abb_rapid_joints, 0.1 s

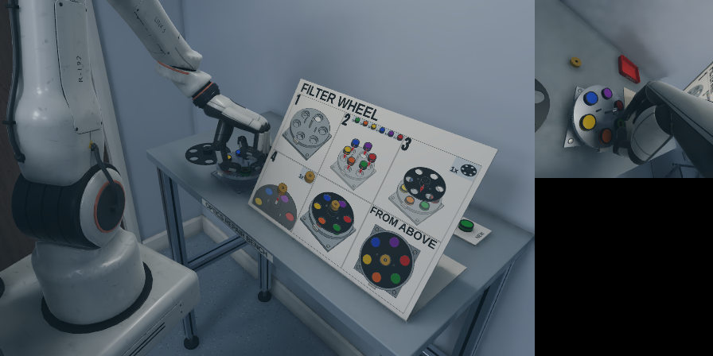R joints -20 8 128 -69 66 78, 488 8 903, -21 -19 -96, 67 -74 0, 8, tips 24 44 155, 25 84 157, 9 62 98, -14 57 88, -30 56 79. Torso joints 488. Base. Camera -191 -490 1408, 71 46 -53, 55 -84 0
MoveAbsJ [-20.5,7.5,127.7,-68.6,66.0,78.3], vmax, fine, tool0;
g_MoveTo 7.9;
Set_thumb [24.1,43.7,154.7];
Set_index [25.3,84.0,156.9];
Set_middle [9.0,61.8,98.4];
Set_ring [-13.7,56.6,88.2];
Set_little [-29.8,56.4,79.2];
Set_torso [487.6];
Set_base [0.0,0.0,0.0];

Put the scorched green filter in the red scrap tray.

MoveAbsJ [-20.5,6.0,127.0,-68.0,67.8,75.7], vmax, fine, tool0;
g_MoveTo 0.0;
Set_thumb [25.1,49.7,152.8];
Set_index [26.3,78.9,154.6];
Set_middle [9.0,61.8,94.4];
Set_ring [-13.7,57.6,84.2];
Set_little [-29.8,57.3,76.2];
Set_base [0.0,-0.2,0.0];
